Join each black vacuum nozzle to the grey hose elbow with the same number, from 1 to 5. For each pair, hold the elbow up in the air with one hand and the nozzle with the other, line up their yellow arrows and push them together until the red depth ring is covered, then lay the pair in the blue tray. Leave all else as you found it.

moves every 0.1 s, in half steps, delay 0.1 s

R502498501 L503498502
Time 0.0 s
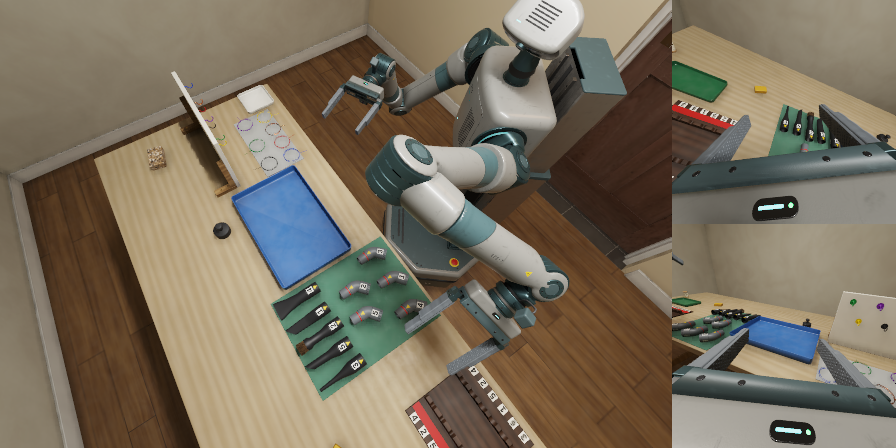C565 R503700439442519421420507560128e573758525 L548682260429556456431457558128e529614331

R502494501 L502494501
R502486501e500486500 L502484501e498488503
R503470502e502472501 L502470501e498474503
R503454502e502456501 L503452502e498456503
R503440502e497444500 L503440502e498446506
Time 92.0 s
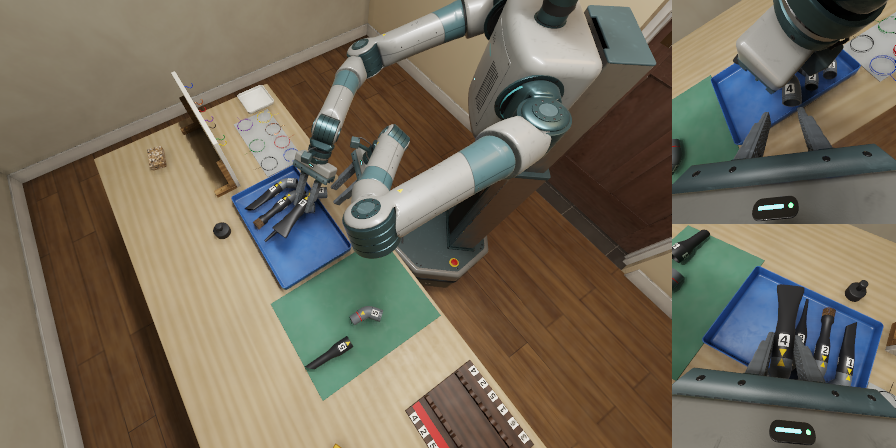C565 R471723372468582453421504561036e526671482 L499719380442579482485511598051e519639316

R486508482 L486500396517506483500
R491516471496504502500 L468500383517504500500
R495522462494506501500 L461500376514500515500
R499526457494508501500 L464500373508494523500
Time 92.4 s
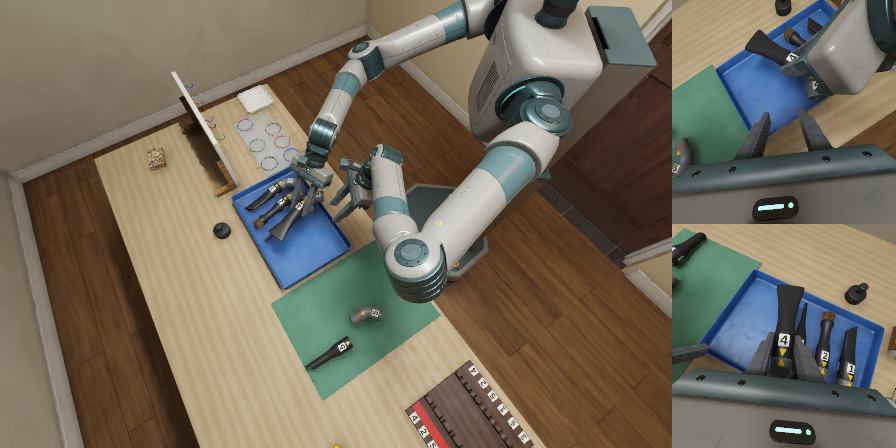C565 R468725369467582453422504562036e526671479 L496720363449586491488504599051e536634293

R498526454494508501500 L483500369503490520500
R500528456494508501500 L507502367501486513500
R499532460493506503500 L530504363499484504500
R500534466 L542506363498482499500
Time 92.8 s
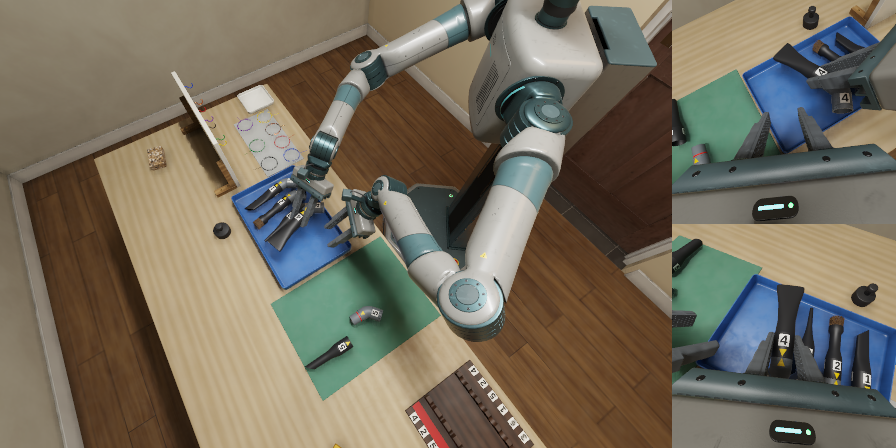C565 R467730361465580452424506565036e528674472 L494720342442581490483500599051e559636277

R501542478496504502500 L545508362499480494500
R503546490 L541508362497478493500
R501548498 L532508360499478492500
R503544500 L525506360499480492500
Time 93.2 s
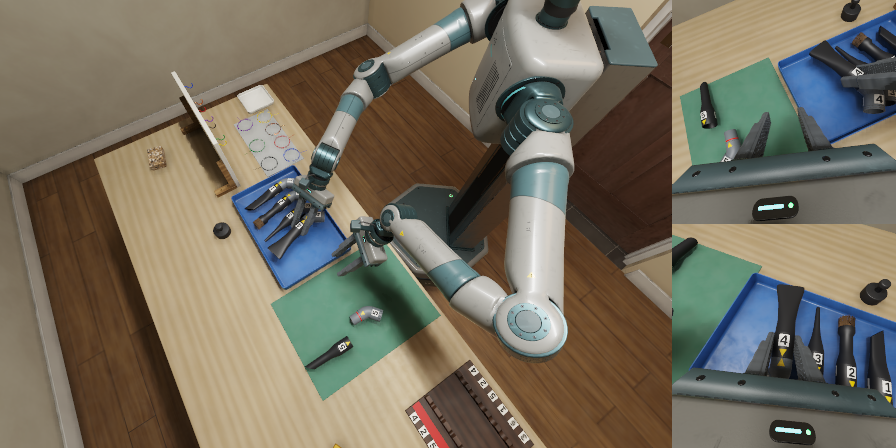C565 R467737357463579451426507567036e531677467 L500722320446582483473501596051e581636267

R502536501 L520506356499480492500
R503526502 L516506356497480493500e583508491
R503518502 L511506355498480496500e575510492
R503514502 L510506357497480500500e568512495
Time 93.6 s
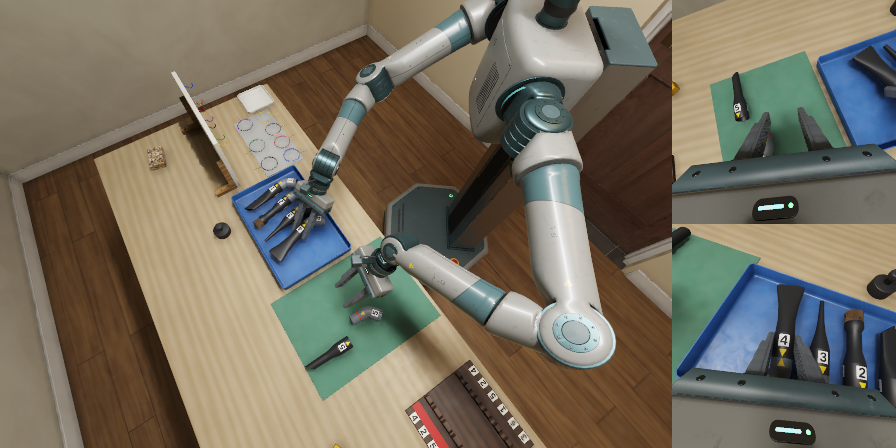C565 R467743357463579451426507567036e533681465 L503724297452584477462503593051e598637264

L509506358496480505500e561512497
R502506501 L507508367497480510500
L503516394498484516500
L498522427499490519500
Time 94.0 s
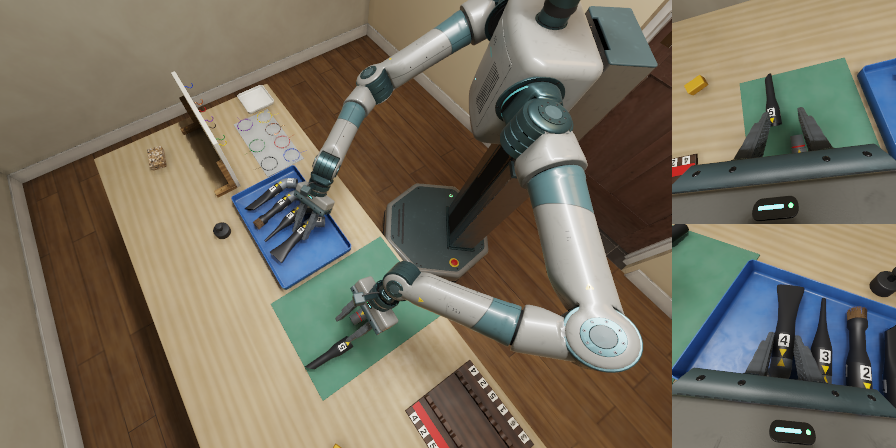C565 R467745357463579451426507567036e533682465 L504725274452583471452503588051e609639263

L498528462497496515500
L499526484
L501516496
L500508500
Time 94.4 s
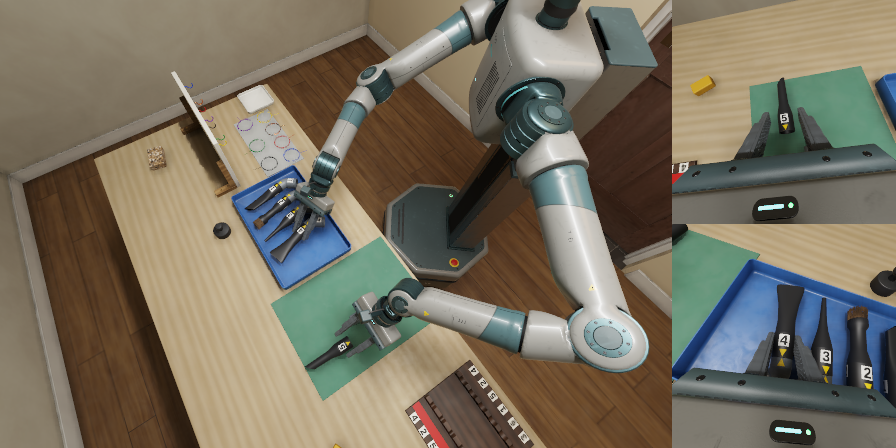C565 R467745357463579451426507567036e533682465 L503730267447579469450500586051e611639263

hold
R503496502 L502498501
hold
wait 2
R503496502500500500511 L494530498500498500500
